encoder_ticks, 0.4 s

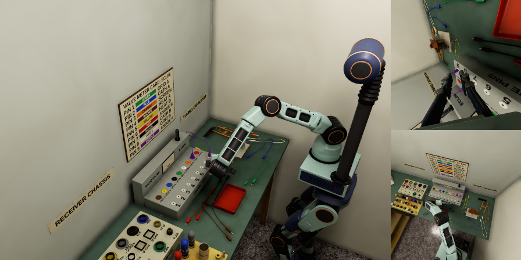R joints -37 60 29 81 107 -95 62, 497 277 147, 47 -71 -52, -21 48 -85, 23. Torso joints 378. Base. Camera -159 1411 1226, 47 -68 -56, -83 -56 0
1627,2731,2372,2968,3267,971,2755,23,378,0,0,2048

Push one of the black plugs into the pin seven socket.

1614,2742,2361,2947,3314,959,2951,23,378,0,0,2048
